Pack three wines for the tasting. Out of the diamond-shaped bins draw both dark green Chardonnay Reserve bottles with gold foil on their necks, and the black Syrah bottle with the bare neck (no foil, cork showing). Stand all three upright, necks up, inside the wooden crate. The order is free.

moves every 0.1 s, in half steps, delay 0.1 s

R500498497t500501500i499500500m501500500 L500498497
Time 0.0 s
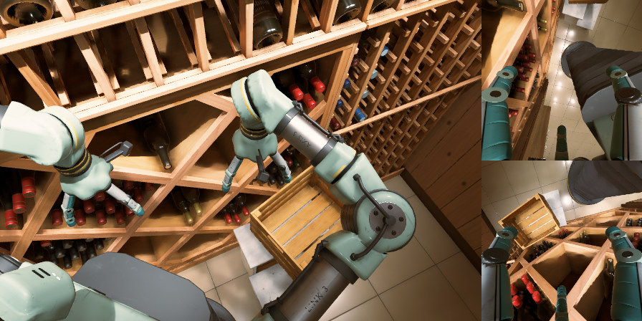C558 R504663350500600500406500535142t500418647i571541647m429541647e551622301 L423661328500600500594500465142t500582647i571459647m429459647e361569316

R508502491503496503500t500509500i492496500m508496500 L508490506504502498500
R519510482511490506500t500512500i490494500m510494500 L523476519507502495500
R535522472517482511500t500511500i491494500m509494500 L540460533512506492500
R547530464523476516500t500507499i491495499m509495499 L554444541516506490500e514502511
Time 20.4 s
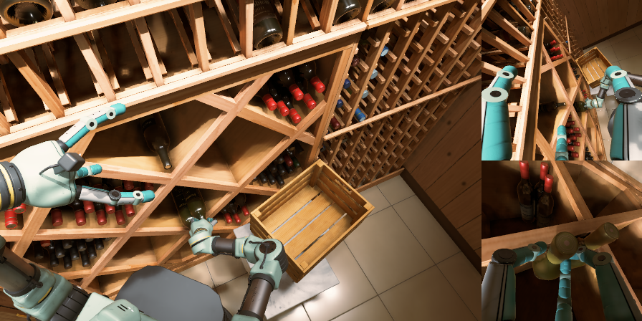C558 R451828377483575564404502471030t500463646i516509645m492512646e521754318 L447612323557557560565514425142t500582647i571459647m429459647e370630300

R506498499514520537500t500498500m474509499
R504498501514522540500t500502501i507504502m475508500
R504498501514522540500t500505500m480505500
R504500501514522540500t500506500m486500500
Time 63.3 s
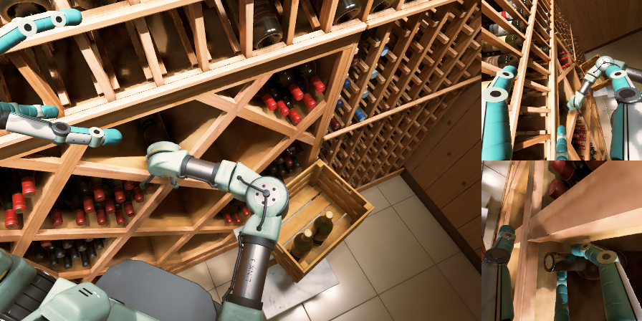C558 R435719388478584549465446577072t500414646i520511646m480511646e511664328 L447572323556557560565514425142t500582647i571459647m429459647e369591300

Ri486493493m513493494
Ri486494493m514493493
R502498494m514495494
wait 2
R503486493
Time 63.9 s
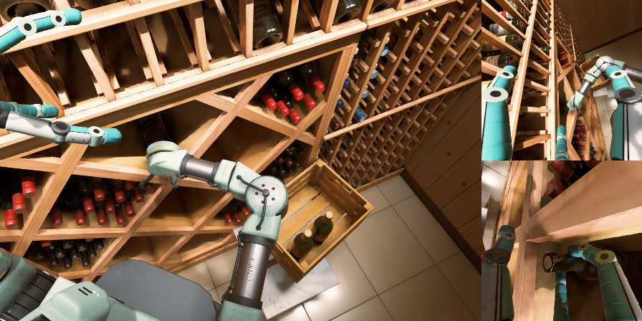C558 R435719388477584549465446577069t500414646i519509645m481509645e511664328 L447572323556557560565514425142t500582647i571459647m429459647e369591300

R504476488
R508472481
R511476473
R519484461
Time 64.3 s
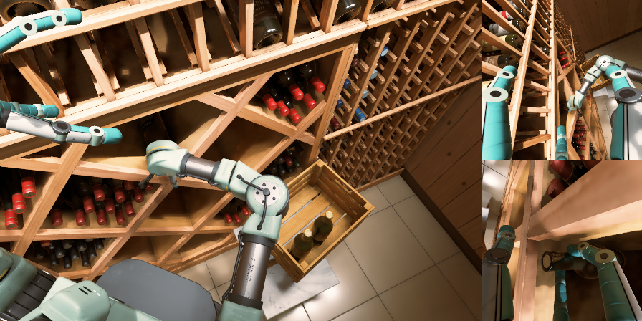C558 R435717387478584549465446577069t500414646i520507645m481507645e512662328 L447572324557557560565514425142t500582647i571459647m429459647e370591300

R523488452
R527490442
R527492437
R530492434
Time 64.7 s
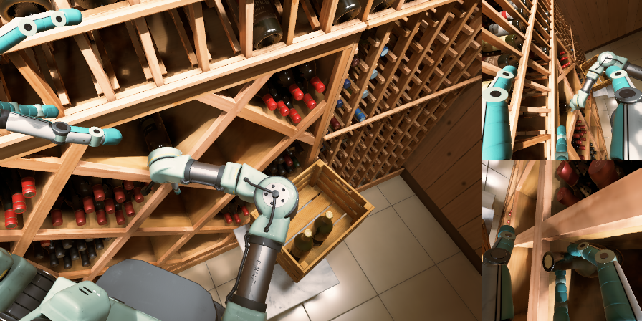C558 R439716379478584549465446577069t500414646i520508646m482509646e518660325 L447572324557557560565514425142t500582647i571459647m429459647e369591300

R529494436
R523504446
R516512461
R509510479
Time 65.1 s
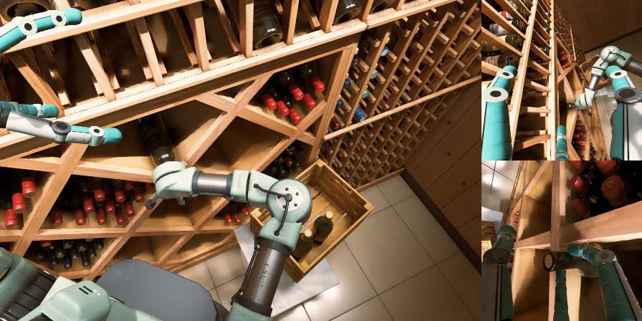C558 R443717370478584549465446577069t500414646i520508646m482509646e524659323 L447572323557557560565514425142t500582647i571459647m429459647e369590300

hold
R502498494
hold
hold
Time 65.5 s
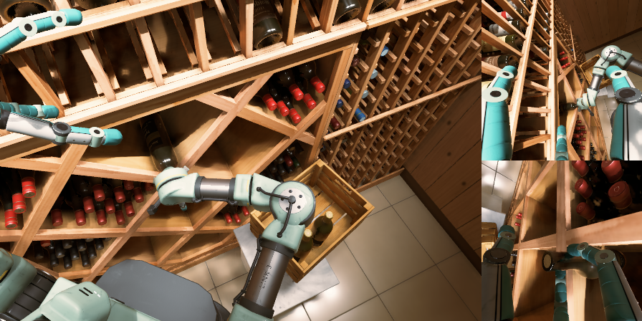C558 R444718369478584549465446577069t500414646i519507645m481508646e524659323 L447572323556557560565514425142t500582647i571459647m429459647e369591300

R501496496509500505500t500508501i501505502m499503501
R500496497519500508500t500516501
R499496502530500514500t500514500i500504501
R498496506537500517500t500516499e532570495
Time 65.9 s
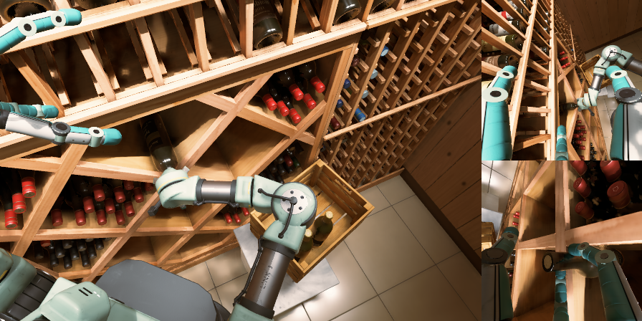C558 R444718369475580555467440573064t500426647i521510647m479510647e526662322 L447572323557557560565514425142t500582647i571459647m429459647e369591300

R497498507541500520500t500519500
R497498507543500520500t500520500
R497496507543500520500t500516500
R497496507543500520500t500512500
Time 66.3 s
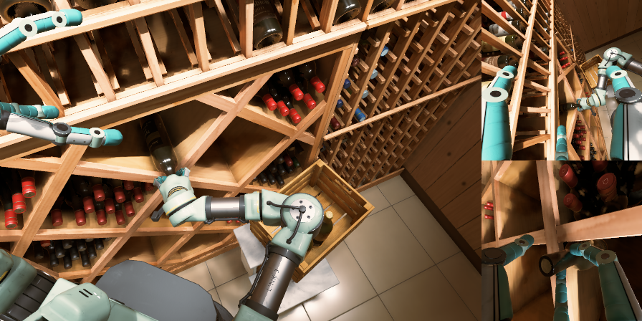C558 R443718371467561572475420555049t500449647i522511647m480511647e532678321 L447572323556557560565514425142t500582647i571459647m429459647e370591300

R495496506543500520500t500512500
R495498506542500518500t500512500
R495498506536500516500t500501499i503502499m497502499
R496498505527500511500t500506500i507504500m493504500
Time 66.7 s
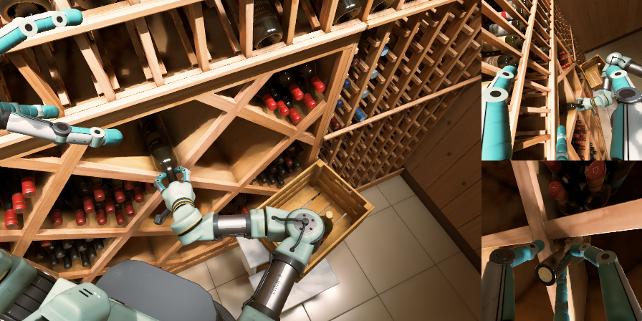C558 R442717373461536585485407533039t500464647i520512647m480511647e534695318 L447572323556557560565514425142t500582647i571459647m429459647e370591300

R499498502517500508500i506504500
Rt500506500
hold
hold
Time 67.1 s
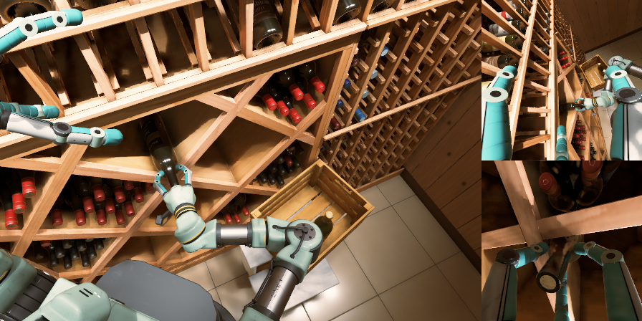C558 R441717374460526588489403524046t500469647i526515646m474515647e535700316 L447572323556557560565514425142t500582647i571459647m429459647e370591300

hold
Rt500508500i493496500m508496500
Rt500512500i490494500m511494500
Rt500512500i490494500m511494500
Rt500503499i496497498m505497498
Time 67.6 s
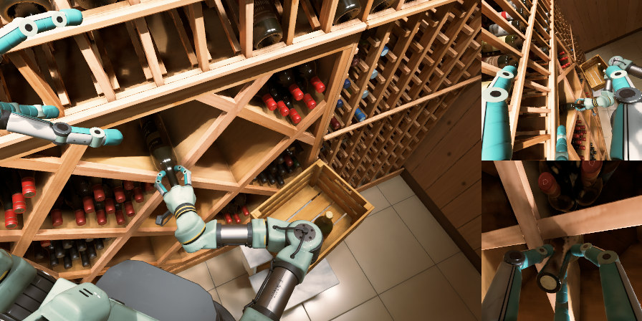C558 R441717374460526588490403524027t500478647i519511647m482510647e535701316 L447572323556557560565514425142t500582647i571459647m429459647e370591300

Rt500509495i488493493m512493493
Rt500518489i477487485m522487485
Rt500523487i472484481m526485481
Rt500520489i475486484m523487485
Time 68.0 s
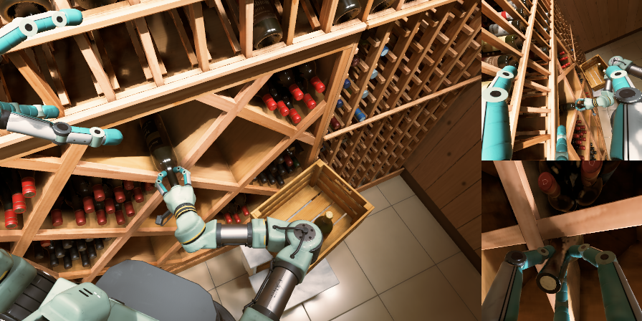C558 R441717374460526588490403523024t500479646i518510646m484509645e535701316 L447572323556557560565514425142t500582647i571459647m429459647e370591300

Rt500522488i473485482m525486483
hold
Ri473484482
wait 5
Re498470509
R498496496e496438517
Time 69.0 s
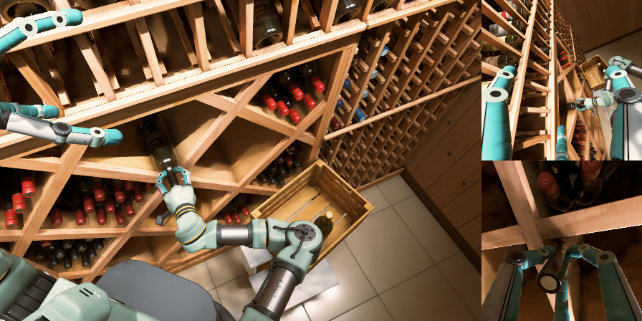C558 R441717374460525588490403523024t500479646i518510646m484509645e535700316 L447572323556557560565514425142t500582647i571459647m429459647e370591300

Re491412524
Re484396526
Re481394523
Re470390522
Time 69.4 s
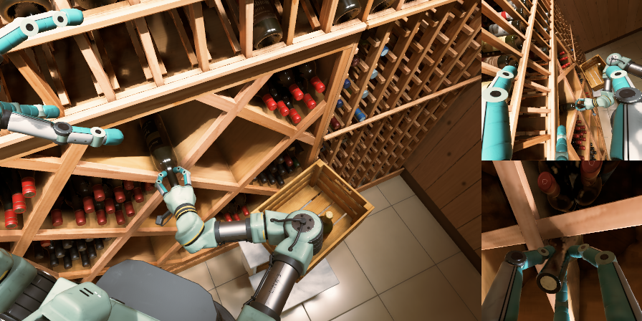C558 R441717374460525588490403523024t500479646i518510645m484509645e532684320 L447572323556557560565514425142t500582647i571459647m429459647e370591300

Re465396518
Re456396516
Re449400513
Re443402510
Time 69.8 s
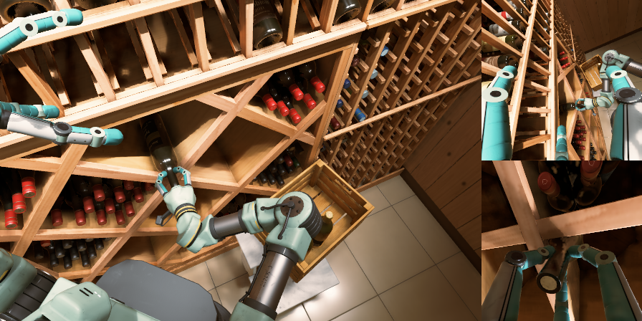C558 R441717374459525588490403523024t500479646i518510645m484509645e525666323 L447572323556557560565514425142t500582647i571459647m429459647e369591300

Re435406507
R498484499497500497500e437406498
R497458500494500498500e456400485
R496422505491500495500e472382465
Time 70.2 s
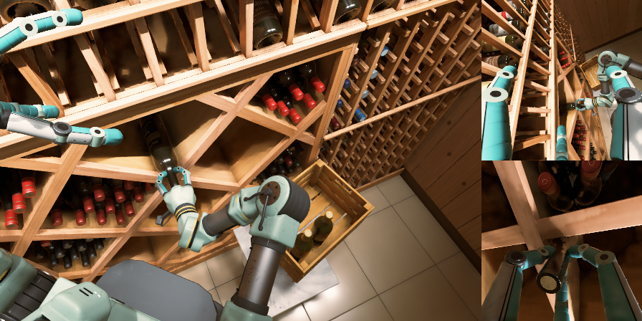C558 R441716374459526588489403523024t500479646i518510645m484508645e515650324 L447572323556557560565514425142t500582647i571459647m429459647e369591300

R497388507485502493500t500523487i474484482m524487484e479356440
R499374504480502489500e474338415
R501376496470500486500e463332393
R504388485464500484500t500521489m523485483e447340380
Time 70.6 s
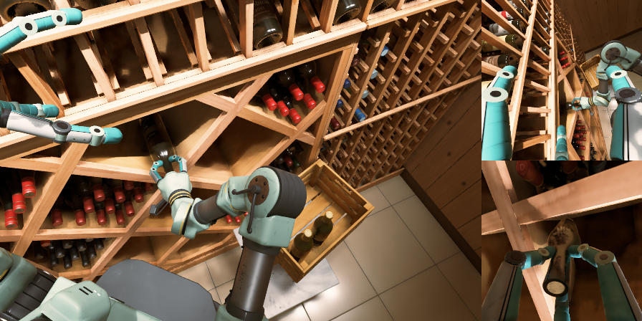C558 R441699376462537585485407534022t500480645i517510645m485509645e510623310 L447572324557557560565514425142t500582647i571459647m429459647e369591300

R505398481463500483500e425356373
R505408481464500484500e397378373
R505416484466500485500
R504420485467498486500
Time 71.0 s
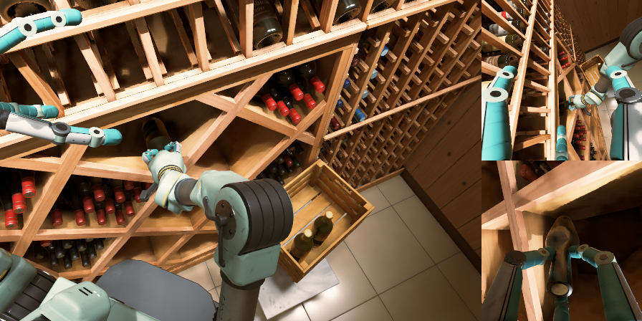C558 R442684374467560573475420554022t500481645i517510645m484508645e492600288 L447572323556557560565514425142t500582647i571459647m429459647e369590300

R500428484472498490500e376462418
R503442484476500491500e425484452
R510458485479502491500t500520490m525486482e465496477
R514462486479502488500e479500491
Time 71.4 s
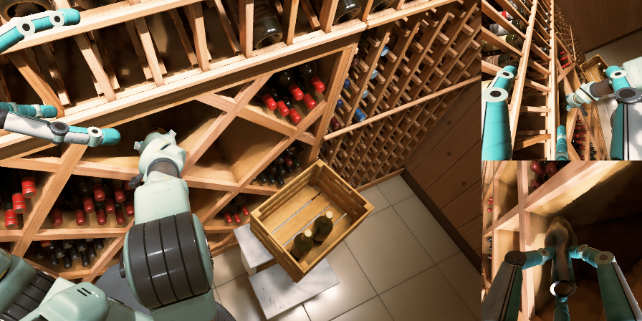C558 R441674372471574560469433567022t500481644i516510645m483508646e475594276 L446572323557557560565514425142t500582647i571459647m429459647e370591300

R511454483474500487500e487502497
R511444480471500485500e489504507
R509440479469500485500e492508517
R508438481469502485500e496512527
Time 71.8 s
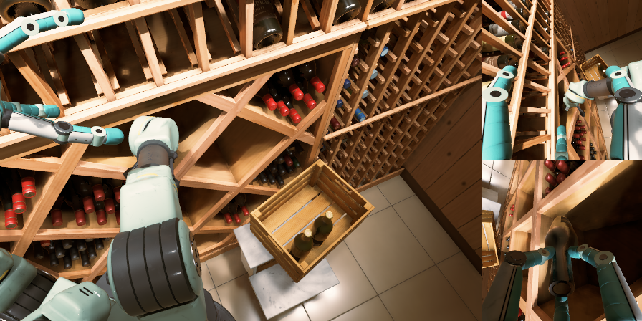C558 R443667369478586547464448578022t500480645i517510645m484509646e473595276 L447572324556557560565514425142t500582647i571459647m429459647e370591300

R506438487472502487500e501516537
R506438489476500488500e507516539
R512444482478500490500e515514535
R522456466478500490500e521508528
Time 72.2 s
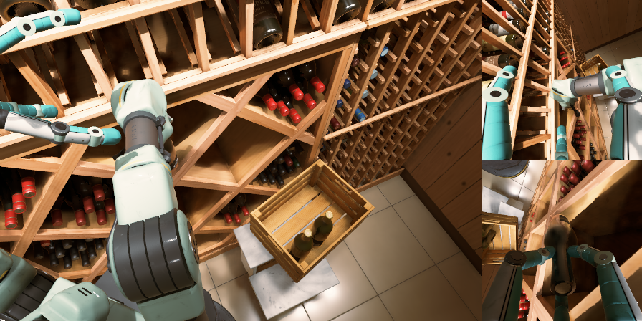C558 R444658367486594530461467586022t500480645i517509645m484509646e473597282 L447572324557557560565514425142t500582647i571459647m429459647e370591300

R537472448476500488500e527502511
R550484435476500488500e528494497
R562506432475500490500e544494497
R571530444476502491500e566498507
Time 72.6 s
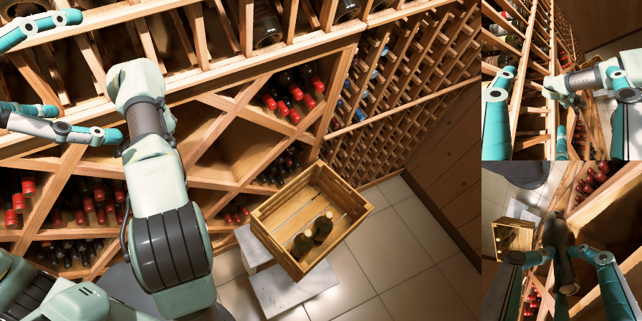C558 R451655358494599515459484590022t500480645i517509645m484509646e479597282 L447572323556557560565514425142t500582647i571459647m429459647e370591300

R579560466482504493500e592510526
R583580490489506494500e607524540
R583592505494506498500e606534547
R581594511497504497500e587538545
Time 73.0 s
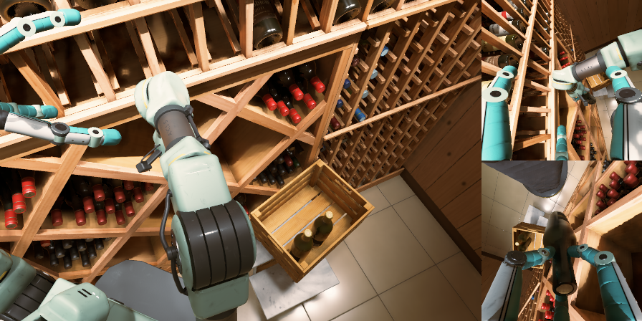C558 R465668353498600504461495592022t500480645i517509645m484509646e497600287 L447572323557557560565514425142t500582647i571459647m429459647e370591300

R578594512498504499500e567536538
R578592509497506497500e555536537
R582590510497506497500e551540539
R590584513496506499500e551544539
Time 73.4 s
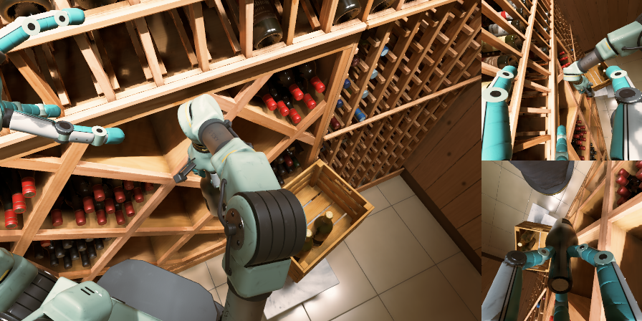C558 R480687356499600502464498593022t500480645i517508645m484509645e508606294 L447572324556557560565514425142t500582647i571459647m429459647e369591300

R596578518498506499500
R601570525498506499500
R605564529500506500500i474486481e576566533
R609556531e594582530
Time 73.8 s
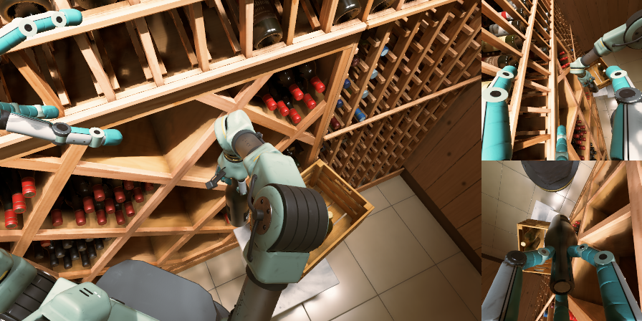C558 R498702360500600500467500594022t500480645i517508645m484509645e519615299 L447572323556557560565514425142t500582647i571459647m429459647e369591300

R613550532501506498500e602594526
R613544532501506498500e590596522
R614542533501506498500e582600520
R614540533501506498500e570602518
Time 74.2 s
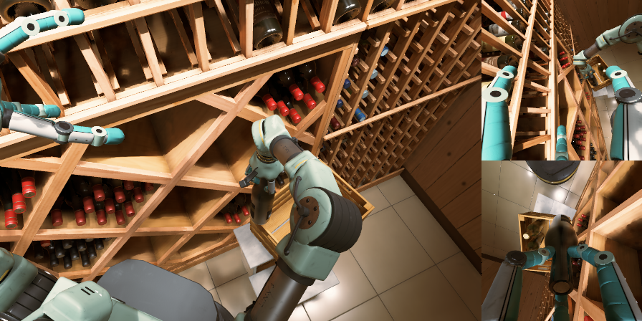C558 R518713367499600500470500596022t500480645i517509645m484508645e537632303 L448572323556557560565514425142t500582647i571459647m429459647e369591300

R612542534e556602520
R606540531501506498500e539592519
R584530524e522574520
R559516517
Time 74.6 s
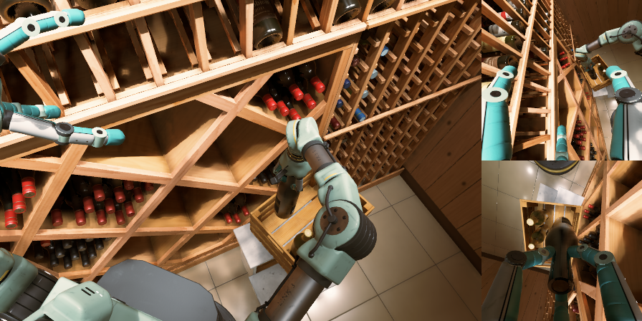C558 R539723374500600500474500596022t500480645i517509645m484508645e546649305 L448572323556557560565514425142t500582647i571459647m429459647e369591300

R528502507
hold
hold
R494488498
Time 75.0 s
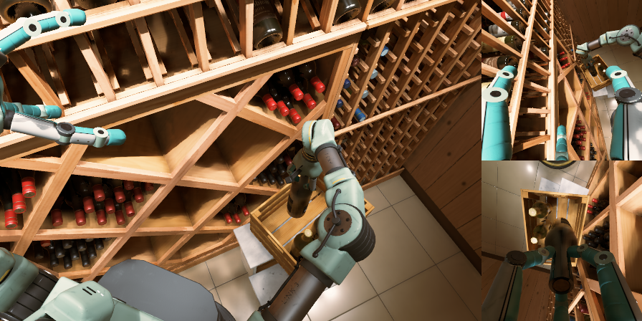C558 R545725375500600500474500597022t500480645i517509645m484508645e547652305 L448572323556557560565514425142t500582647i571459647m429459647e369591300

R497488497500502500500
hold
hold
hold
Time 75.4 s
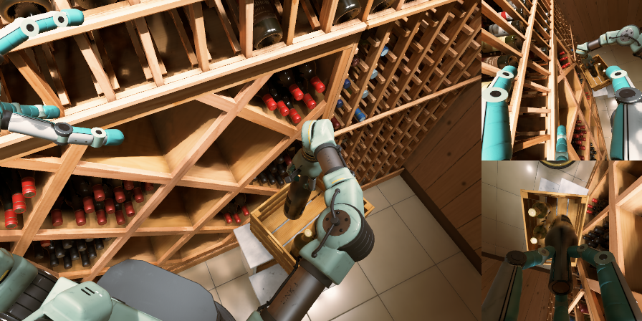C558 R545725375500600500475500597022t500480645i517509645m484508645e546652306 L448572323556557560565514425142t500582647i571459647m429459647e369591300

R495488496
R493486497
R491486495
hold
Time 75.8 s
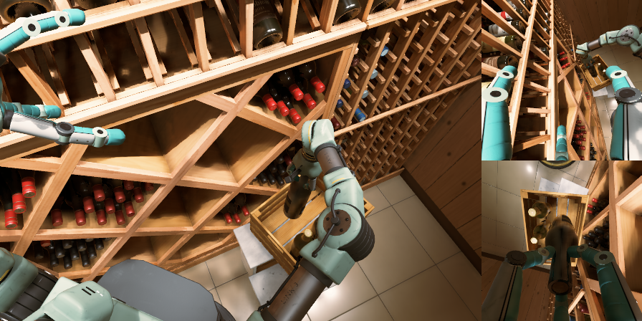C558 R545725375500600500475500597022t500480645i517509645m484508645e546651306 L448572323556557560565514425142t500582647i571459647m429459647e369591300

hold
hold
R497514497
R495544496
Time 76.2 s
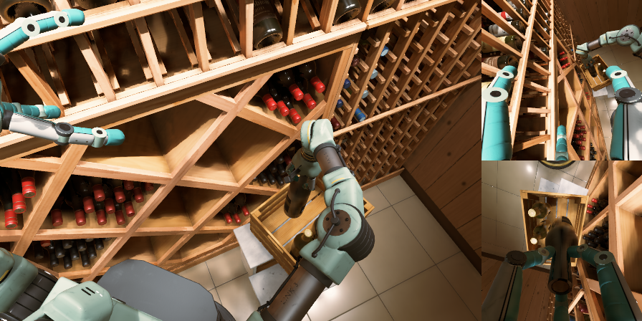C558 R544725375500600500475500597022t500480645i517509645m484508645e546652306 L448572323556557560565514425142t500582647i571459647m429459647e369591300

R495580496
R497602497
R498614499i475487482m524485483
R498618496
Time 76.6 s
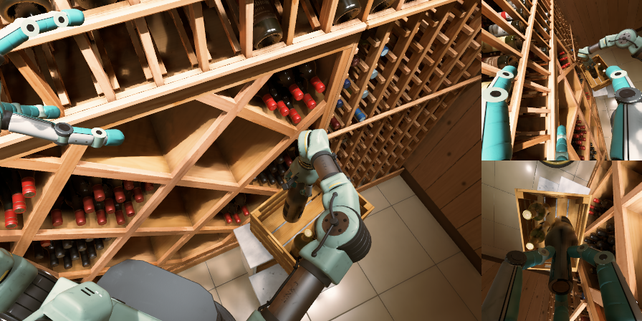C558 R544742375500600500475500597022t500480645i517509645m484508645e548663308 L448572323556557560565514425142t500582647i571459647m429459647e369591300

R497616495
R497614495
R497614497
R497610497
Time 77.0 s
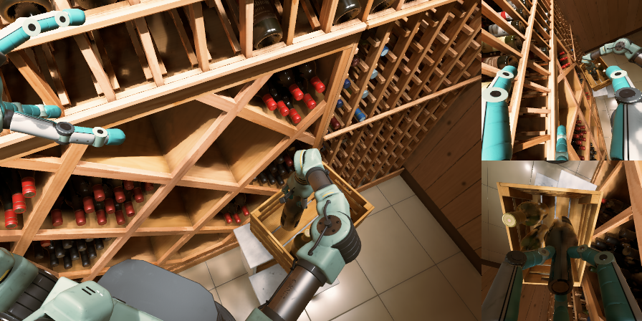C558 R544765375500600500475500597022t500480645i516509645m483508645e546678311 L448572323556557560565514425142t500582647i571459647m429459647e369591300

R497594497
R497570497
R498542496
R495520496i476485483m525487483
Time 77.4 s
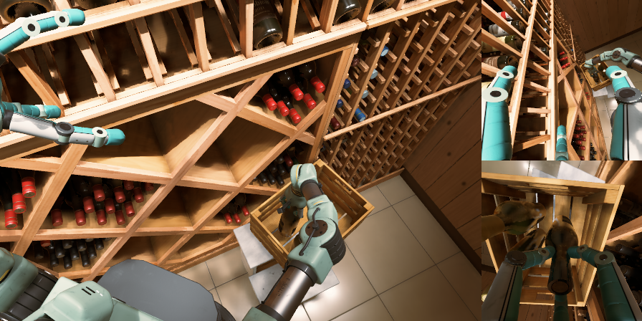C558 R544783375500600500475500597022t500480645i516509645m483508645e543690313 L448572323556557560565514425142t500582647i571459647m429459647e369591300

R497502497
R497494497
hold
hold
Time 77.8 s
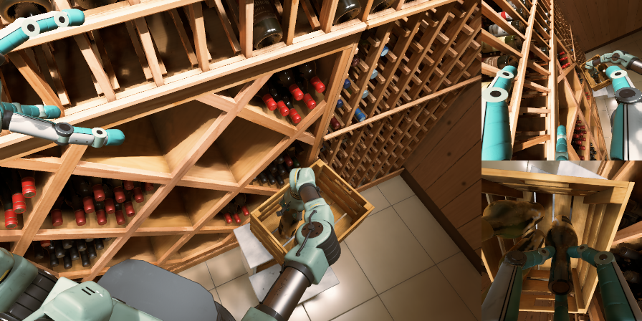C558 R544786375500600500475500597022t500480645i516509645m484508645e542692313 L448572323556557560565514425142t500582647i571459647m429459647e369591300

hold
hold
R500488497
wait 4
R497494497
R497498497
R497504497
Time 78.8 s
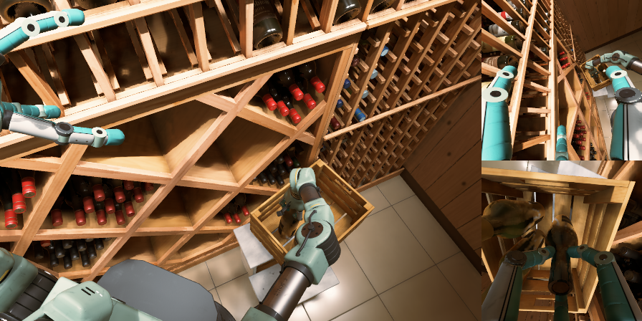C558 R544786375500600500475500597022t500480645i516509645m484508645e542692313 L448572323556557560565514425142t500582647i571459647m429459647e369591300

R498508496
R498490496
hold
hold
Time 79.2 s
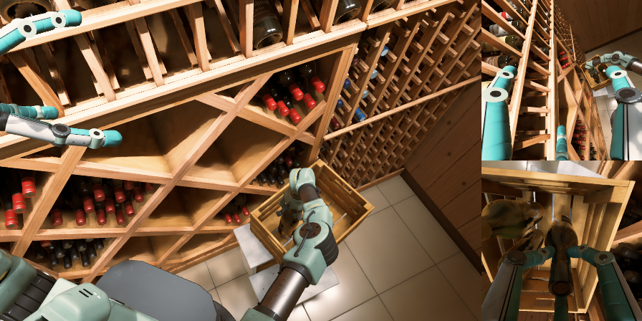C558 R544786375500600500475500597022t500480645i516509645m484508645e542693313 L447572323556557560565514425142t500582647i571459647m429459647e369591300

hold
hold
hold
Rt500506496i489493493m511494493
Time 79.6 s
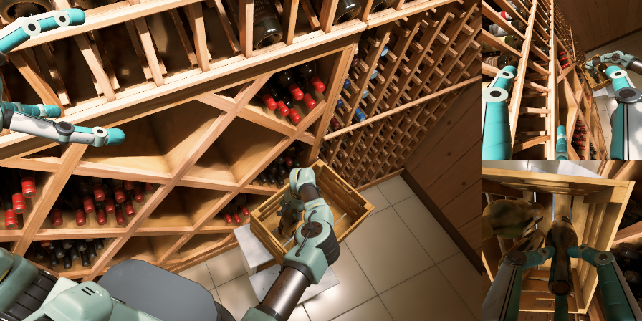C558 R544786375500600500475500597022t500480645i516509645m484508645e542692313 L448572323556557560565514425142t500582647i571459647m429459647e369591300

R500490497t500487500i506504499m494504499
Rt500489499
Rt500488499i506504498m494504498
R498504496t500484500i506504498m491505500
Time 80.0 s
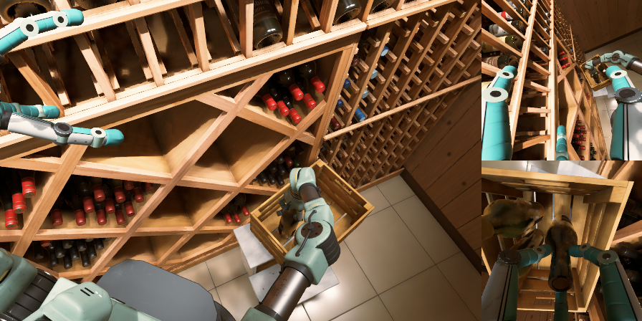C558 R544785375500600500475500597036t500470645i521512644m480511644e542692313 L447572323556557560565514425142t500582647i571459647m429459647e369591300

Rt500487501i511507501m488507502
Rt500492502i514508503m487508503
Ri512507503m488508502
Ri508505502
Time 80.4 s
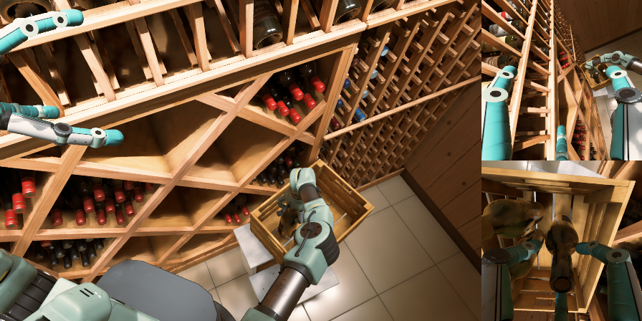C558 R544786375500600500475500597065t500455646i534519645m467518646e542693313 L447572323556557560565514425142t500582647i571459647m429459647e369591300

hold
hold
hold
R498470496
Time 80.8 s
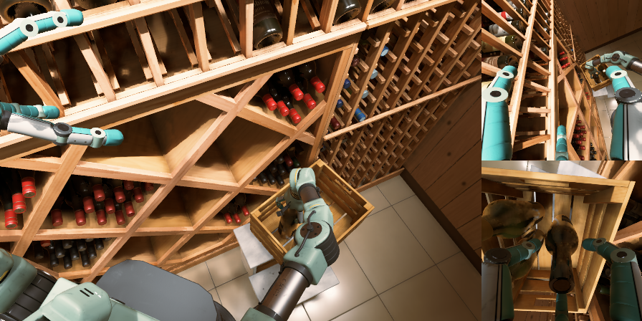C558 R544786375500600500475500597074t500455646i539523646m461522646e542693313 L447572323556557560565514425142t500582647i571459647m429459647e369591300

R498438496
R498400499
R497380495
R489370486
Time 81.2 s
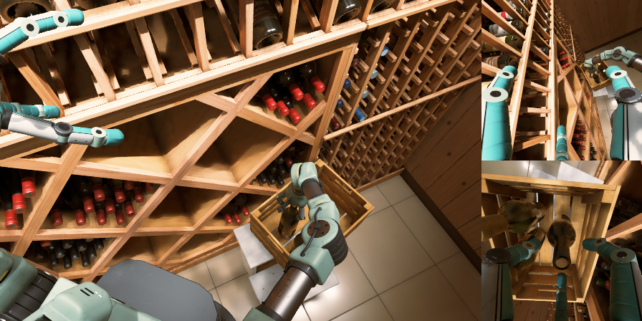C558 R544772375500600500475500597074t500455646i539523646m461522646e546681311 L447572323556557560565514425142t500582647i571459647m429459647e369591300

R479370472
R463380457
R453392447
R455416448
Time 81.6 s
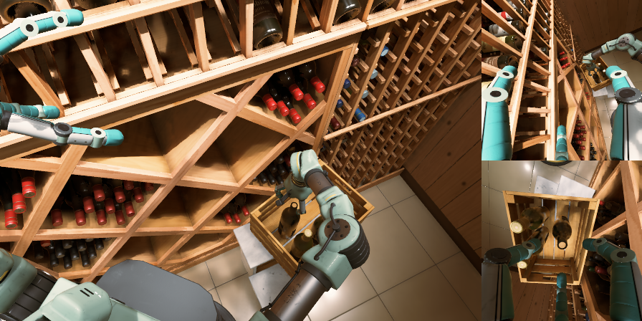C558 R539750369500600501475499597074t500455646i539523646m461522646e552664305 L447572323556557560565514425142t500582647i571459647m429459647e369591300

R466438457
R480464474
hold
hold
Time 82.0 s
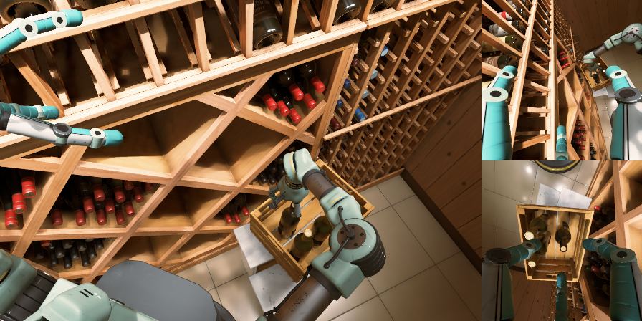C558 R534742364500600500475500597074t500455646i539523646m461522646e554658301 L447572323556557560565514425142t500582647i571459647m429459647e369591300

hold
hold
hold
R497496497
hold
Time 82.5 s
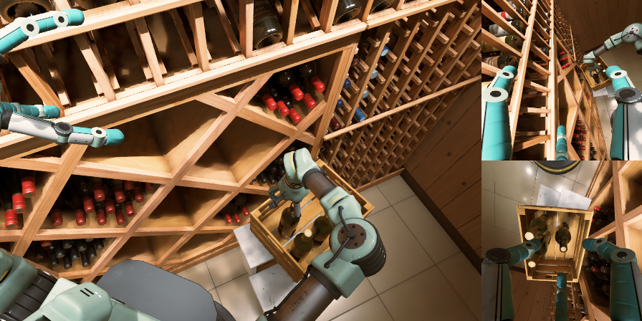C558 R534742364500600500475500597074t500455646i539523646m461522646e554657301 L447572323556557560565514425142t500582647i571459647m429459647e369591300

hold
hold
hold
hold
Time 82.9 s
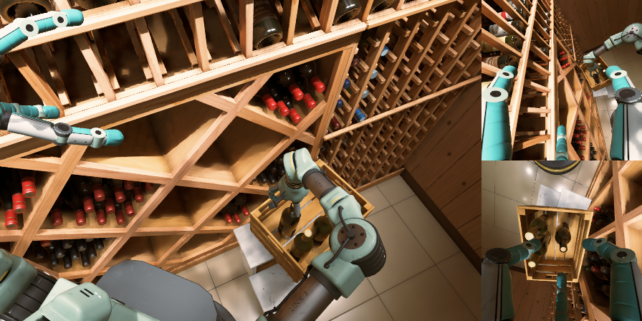C558 R534742364500600500475500597074t500455646i539523646m461522646e553657301 L447572323556557560565514425142t500582647i571459647m429459647e369591300

hold
hold
hold
